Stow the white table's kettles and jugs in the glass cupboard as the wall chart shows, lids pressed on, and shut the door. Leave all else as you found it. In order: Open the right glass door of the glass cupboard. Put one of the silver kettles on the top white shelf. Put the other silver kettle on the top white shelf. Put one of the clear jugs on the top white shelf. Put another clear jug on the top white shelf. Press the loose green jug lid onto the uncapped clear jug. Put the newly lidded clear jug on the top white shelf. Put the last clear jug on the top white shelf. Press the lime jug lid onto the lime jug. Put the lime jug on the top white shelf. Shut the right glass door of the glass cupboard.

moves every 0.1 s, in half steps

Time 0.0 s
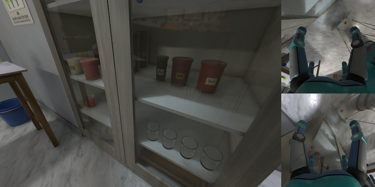C528 R564475285500600500407500535126t500427623i572500623m500572623r428500623e618434237 L492483315501600500593499464126t500573623i573500623m500427623r427500623e420442319

R500498498 L500498498
B495500500
B482500500
B467500501
B455500502
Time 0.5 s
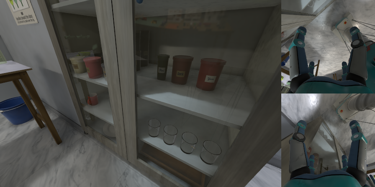C527 R565469285500600499406500535126t500427623i572500623m500572623r428500623e619428239 L493478315501600500593499464126t500573623i573500623m500427623r427500623e422436321

B449500502
B451500503
R500498502 L500498502 B459500503
B473500503
B488500502
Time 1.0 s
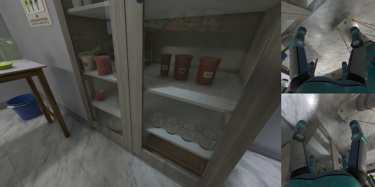C529 R567476285500600500407500536126t500427623i572500623m500572623r428500623e620436237 L495484315501600500593499463126t500573623i573500623m500427623r427500623e424444321

hold
hold
hold
hold
hold
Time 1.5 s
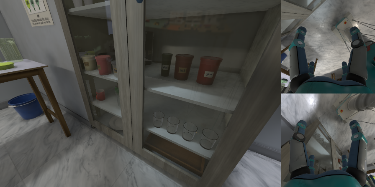C528 R564473286500600500407500536126t500427623i572500623m500572623r428500623e618432237 L493481316501600500593499463126t500573623i573500623m500427623r427500623e421440321

hold
hold
hold
B500500500
R500492498 L500492498
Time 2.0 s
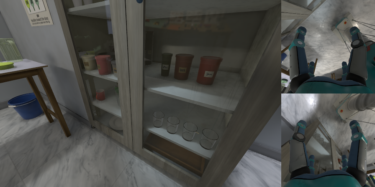C529 R567476286500600499407500536126t500427623i572500623m500572623r428500623e620436237 L495485316501600500593499463126t500573623i573500623m500427623r427500623e424444321

R500484498e502502506 L500484498e502496502
R498474498e504498510 L498474498e502490504
R498468498e502488508 L500468498e502482502
R500462498e500480506 L500462498e502476500
R500456496e500476506 L498454498e502472500
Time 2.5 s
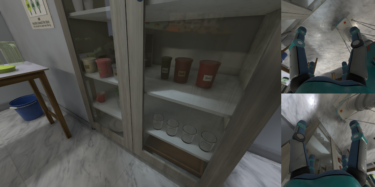C529 R566473283500600499407500536126t500427623i572500623m500572623r428500623e620437236 L494481313501600500593499463126t500573623i573500623m500427623r427500623e423443318

R498448498e498470506 L498448498e502464500
R498448498e498466504 L498448498e502462498
R500454498e498468502 L500454498e502464498
R500462498e500472502 L500462498e502468500
R500462500e500470502 L500462498e500468500
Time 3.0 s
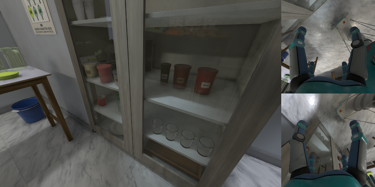C528 R563471280499600499407500537126t500427623i572500623m500572623r428500623e616439233 L492479311501600500592499462126t500573623i573500623m500427623r427500623e421444316

R498458500e498466502 L500458498e500464500
R498454498e498466502 L500454498e500464500
R500456496e500468502 L500456498e500464500
R500458498e500466502 L498456498e500464500
R500458498e500464502 L498458498e500462500
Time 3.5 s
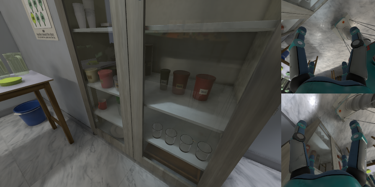C527 R563468290499600499406500535126t500427623i572500623m500572623r428500623e616438245 L491476320501600500593499464126t500573623i573500623m500427623r427500623e420443324

R500454498e500464502 L500456498e500460500
R498452498e498462502 L500454498e502460500
R498456498e498464502 L500454498e500462500
R500458498e500466502 L500458498e500464500
R500458498e500466502 L500458498e500464500
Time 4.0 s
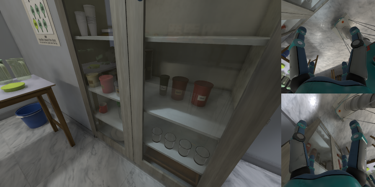C528 R567465284499600499406500535126t500427623i572500623m500572623r428500623e621437240 L495473313501600500593499464126t500573623i573500623m500427623r427500623e425441316

R500458498e500466502 L500458498e500464500
R500460498e500466502 L498460498e500466500
R500460498e500468504 L498460498e500466502
R498454500e498464504 L498454498e500462500
R498456498e498464504 L500456500e500464500
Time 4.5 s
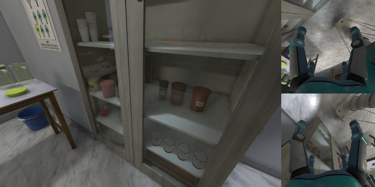C528 R564474284499600499407500537126t500427623i572500623m500572623r428500623e617447240 L493482314501600500593499463126t500573623i573500623m500427623r427500623e423450319

R498458498e500466502 L500458498e500464500
R500462498e500468502 L500460498e500466502
R500460498e500468504 L500458498e500464502
R500456498e500464504 L498456498e500462502
R498450498e498460504 L498452498e500460502
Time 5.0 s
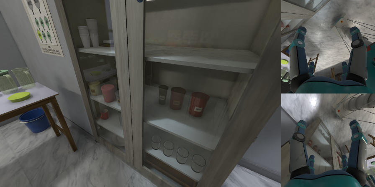C528 R566474284499600499407500536126t500427623i572500623m500572623r428500623e618447241 L494482314501600500593499463126t500573623i573500623m500427623r427500623e424450319

R498450498e498462504 L498452498e502460500
R500458498e500468504 L500458498e502464500
R500460498e500468504 L500458498e502466502
R500456498e500466504 L500456498e502464502
R498458498e500466504 L500458498e500464502
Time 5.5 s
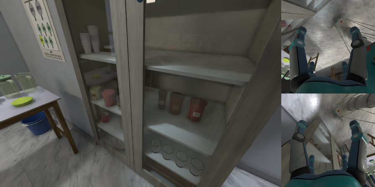C529 R566472285499600499407500536126t500427623i572500623m500572623r428500623e618447242 L494480315501600500593499463126t500573623i573500623m500427623r427500623e424450319

R498466496e502472504 L498466496e500468502
R498474496e502480504 L498474496e500478502
R500482498e500492504 L500484498
Re498498504 L500490500
hold
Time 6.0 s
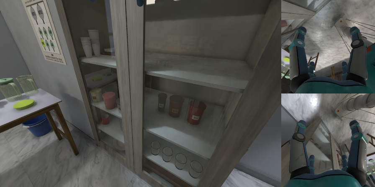C529 R566474285499600499407500536126t500427623i572500623m500572623r428500623e618450243 L494482315501600500593499463126t500573623i573500623m500427623r427500623e425451321

hold
L498496496
hold
hold
Rt500496498i504500498m500504498r496500498
Rt500485492i515500492m500515492r485500492
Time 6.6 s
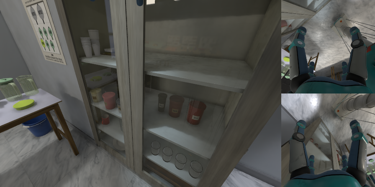C529 R566474285499600499407500536126t500427623i573500623m500573623r427500623e618450243 L494482315501600500593499463126t500573623i573500623m500427623r427500623e425451321

Rt500475483i526500483m500526483r474500483
Rt500473479i528500478m500528478r472500478
Rt500481482i521500481m500521481r479500481
Rt500490490
hold
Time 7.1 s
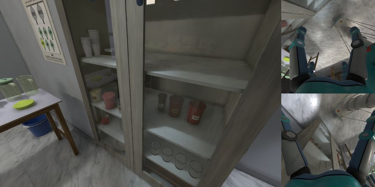C529 R566474285499600499407500536126t500397601i602500602m500602602r398500602e618450243 L494482315501600500593499463126t500573623i573500623m500427623r427500623e425451321

Ri503500496m500503496r497500496
R498496498t500501501i499500501m500499501r501500501
R486494506t500501501i498500502m500498502r502500502
R472492518t500507508i490500510m500490510r510500510e478476514
R456492530t500503503i498500502m500498502r502500502e466460518
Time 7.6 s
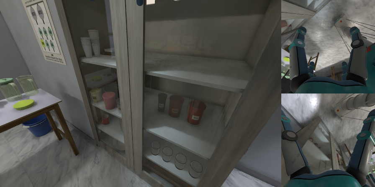C529 R562473288499600499407500536126t500400604i597500608m500597608r403500608e616448245 L494482315501600500593499463126t500573623i573500623m500427623r427500623e425451321

R446488538t500509507i494500505m500494505r506500505e454450522
R444488540t500507504i496500502m500496502r504500502e450452522
R448488538t500507504i497500501m500497501r503500501e450454518
R458490530t500508505i501500498m500501498r499500498e456466516
R468492522t500508506i503500496m500503496r497500496
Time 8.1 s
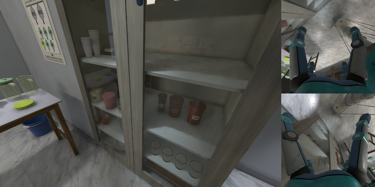C529 R549471298500600499407500536126t500410612i590500614m500590614r410500614e603436250 L494482315501600500593499463126t500573623i573500623m500427623r427500623e425451321

R482494512i504500496m500504496r496500496
Rt500505504i506500494m500504496r494500494
Ri514500487m500514487r486500487
Rt500510505i503500498m500503498r497500498
Rt500502501i511500489m500512488r489500489
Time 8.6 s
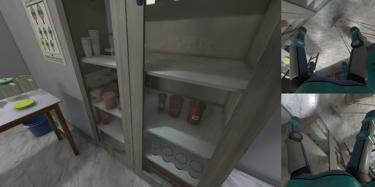C529 R548471299500600499407500536126t500420618i596500609m500596609r404500609e601436252 L494482315501600500593499463126t500573623i573500623m500427623r427500623e425451321

Ri499500500m500499499r501500500
R498496496t500497499i494500503m500495503r506500503
Ri493500505m500495504r507500505
R498494496i494500503m500496502r506500503
Ri492500505m500493504r508500505
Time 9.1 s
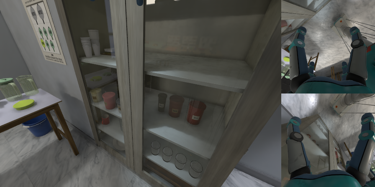C529 R548471299500600499407500536126t500418618i590500612m500592612r410500612e601436252 L494482315501600500593499463126t500573623i573500623m500427623r427500623e425451321

Ri491500506m500492505r509500506
Ri497500502m500491506r503500502
Rt500503501i495500503m500493504r505500503
Rt500515506i477500509m500476509r523500509 L500498498
Rt500500499i497500502m500498501r503500502 L502506498494498498500
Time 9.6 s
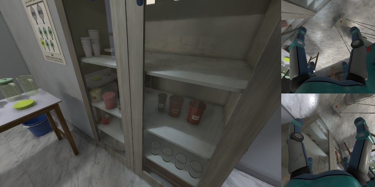C529 R548470299500600499407500536126t500425621i575500621m500574621r425500621e601436252 L494482315501600500593499463126t500573623i573500623m500427623r427500623e425451321

Rt500496499 L506524500484494496500
Rt500492496 L512546500474490494500
L516566502462486492500
Rt500499499m500502499 L518580500452480490500e494588510
L518592500446474488500
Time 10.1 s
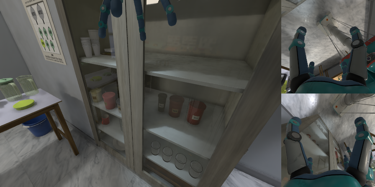C529 R548471299500600499407500536126t500418617i581500618m500581618r419500618e601436252 L498499315510594468596483479126t500573623i573500623m500427623r427500623e424465323

L518598500446470488500
L516598498446466488500
L514596498448464490500
L508588498454466492500
L504576498464470494500
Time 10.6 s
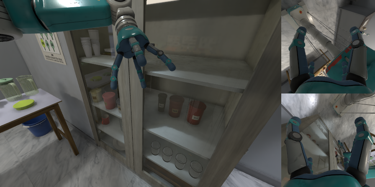C529 R548471299500600499407500536126t500418617i581500618m500581618r419500618e601436252 L503524315533569435594473520126t500573623i573500623m500427623r427500623e419490320

L502558498472476496500
L500536498482484498500
L500516498
L500502498
L500498498500500500500
hold
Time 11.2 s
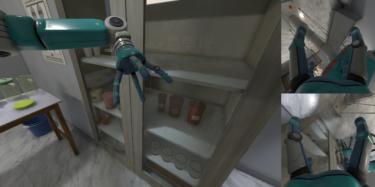C529 R548471299500600499407500536126t500418617i581500618m500581618r419500618e601436252 L503531315540561432591475532126t500573623i573500623m500427623r427500623e417498317

hold
hold
L498496496
L498494496
L498494496
hold
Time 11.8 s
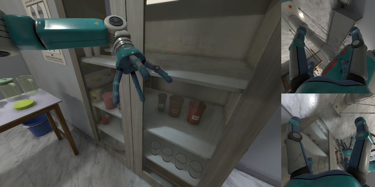C529 R548471299500600499407500536126t500418617i581500618m500581618r419500618e601436252 L503530314540561432592475532126t500573623i573500623m500427623r427500623e417498317

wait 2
L498500498500498500500
L498512498494494500500
L498532498484486498500
L498556498476476498500
L494578496468468500500
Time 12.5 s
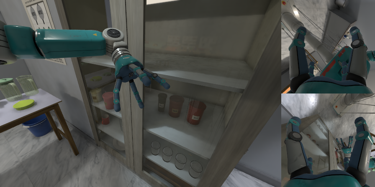C529 R548471299500600499407500536126t500418617i581500618m500581618r419500618e601436252 L503537314548553430588478543126t500573623i573500623m500427623r427500623e415504315

L488598494462460502500
L480614492458454504500
L470624486458450506500
L462630480460450508500
L456626474462452512500
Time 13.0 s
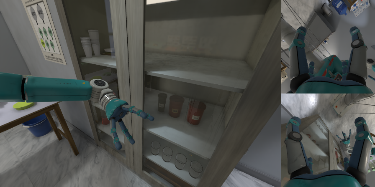C529 R547471299500600499407500536126t500418617i581500618m500581618r419500618e601436252 L497568312574531440562505579126t500573623i573500623m500427623r427500623e407524300

L456616470466456514500
L456598470472462514500
L464572474480472510500
L478542482488484506500
R500498498 L490518492496494504500
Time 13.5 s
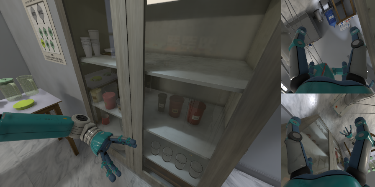C529 R548471299500600499407500536126t500418617i581500618m500581618r419500618e601436252 L488591306586527457535529589126t500573623i573500623m500427623r427500623e401534286

hold
hold
hold
hold
L498502496498498500500
L488520490494492504500
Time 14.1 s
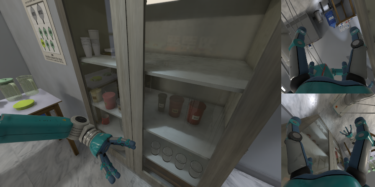C529 R548471299500600499407500536126t500418617i581500618m500581618r419500618e601436252 L487593306587528458533531589126t500573623i573500623m500427623r427500623e401534286

L472546476488482508500
L454574460480472514500
L434600442474464520500
L416618422468458524500
L400626398466454530500
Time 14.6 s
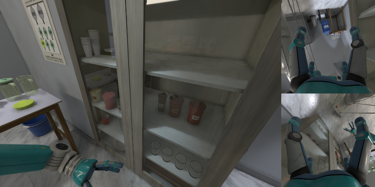C529 R548471299500600499407500536126t500418617i581500618m500581618r419500618e601436252 L473615294591534476503551586126t500573623i573500623m500427623r427500623e396540270

L384626378464454536500
L376618360464456538500
L376602352466460538500
L384580352468466538500
L398558366474472534500
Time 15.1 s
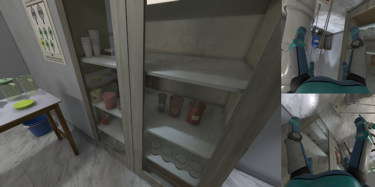C529 R548471299500600499407500536126t500418617i581500618m500581618r419500618e601436252 L441645259580560495453567558126t500573623i573500623m500427623r427500623e390543243

L422538392480480526500
L450520428486486516500
L476508466494494508500
hold
hold
